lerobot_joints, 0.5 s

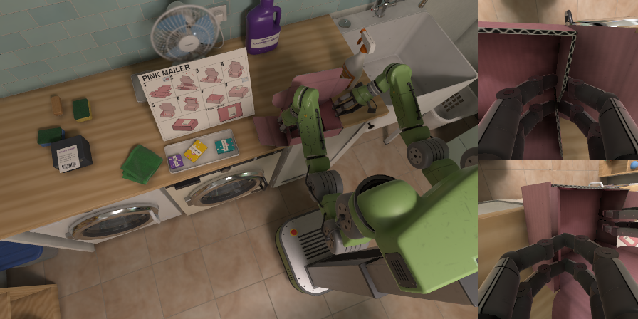R joints 6 -18 82 40 87 -127 -36, 513 -81 980, 7 65 -76, 7 76 65, 0, tips 18 2 142, 18 9 148, -18 10 148, -18 2 143. L joints -9 -11 74 47 43 -130 -40, 533 141 935, 11 6 -99, 9 99 7, 0, tips 17 6 147, 18 -7 146, -18 -8 145, -18 5 146. Torso joints 741. Base. Camera 64 549 2021, 34 -14 -93, -34 -94 2
{"right_j1.pos": 6.1, "right_j2.pos": -17.7, "right_j3.pos": 82.2, "right_j4.pos": 40.4, "right_j5.pos": 86.6, "right_j6.pos": -126.9, "right_j7.pos": -35.8, "right_grip.pos": 0, "right_thumb_x.pos": 17.9, "right_thumb_y.pos": 1.6, "right_thumb_z.pos": 142.0, "right_index_x.pos": 18.4, "right_index_y.pos": 8.6, "right_index_z.pos": 147.8, "right_middle_x.pos": -18.4, "right_middle_y.pos": 9.6, "right_middle_z.pos": 147.8, "right_ring_x.pos": -18.4, "right_ring_y.pos": 2.1, "right_ring_z.pos": 142.6, "left_j1.pos": -9.5, "left_j2.pos": -11.5, "left_j3.pos": 73.8, "left_j4.pos": 47.0, "left_j5.pos": 42.7, "left_j6.pos": -130.4, "left_j7.pos": -40.0, "left_grip.pos": 0, "left_thumb_x.pos": 17.4, "left_thumb_y.pos": 6.3, "left_thumb_z.pos": 146.5, "left_index_x.pos": 18.4, "left_index_y.pos": -7.2, "left_index_z.pos": 146.3, "left_middle_x.pos": -18.4, "left_middle_y.pos": -8.3, "left_middle_z.pos": 145.1, "left_ring_x.pos": -18.4, "left_ring_y.pos": 5.2, "left_ring_z.pos": 145.7, "t1.pos": 741.2, "forward.pos": 0.0, "left.pos": 0.0, "turn_left.pos": 0.0}

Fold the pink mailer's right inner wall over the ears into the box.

{"right_j1.pos": -2.0, "right_j2.pos": -15.7, "right_j3.pos": 85.7, "right_j4.pos": 39.0, "right_j5.pos": 74.9, "right_j6.pos": -131.8, "right_j7.pos": -26.3, "right_grip.pos": 0, "right_thumb_x.pos": 18.0, "right_thumb_y.pos": 22.1, "right_thumb_z.pos": 128.2, "right_index_x.pos": 18.4, "right_index_y.pos": -35.8, "right_index_z.pos": 114.2, "right_middle_x.pos": -18.4, "right_middle_y.pos": -35.5, "right_middle_z.pos": 114.3, "right_ring_x.pos": -18.4, "right_ring_y.pos": 35.1, "right_ring_z.pos": 116.0, "left_j1.pos": -9.3, "left_j2.pos": -11.2, "left_j3.pos": 72.8, "left_j4.pos": 46.6, "left_j5.pos": 42.3, "left_j6.pos": -129.8, "left_j7.pos": -40.5, "left_grip.pos": 0, "left_thumb_x.pos": 18.5, "left_thumb_y.pos": -4.6, "left_thumb_z.pos": 141.1, "left_index_x.pos": 18.4, "left_index_y.pos": 8.9, "left_index_z.pos": 138.7, "left_middle_x.pos": -18.4, "left_middle_y.pos": 4.9, "left_middle_z.pos": 139.6, "left_ring_x.pos": -18.4, "left_ring_y.pos": -8.7, "left_ring_z.pos": 139.2, "t1.pos": 740.2, "forward.pos": -0.1, "left.pos": 0.1, "turn_left.pos": 0.0}
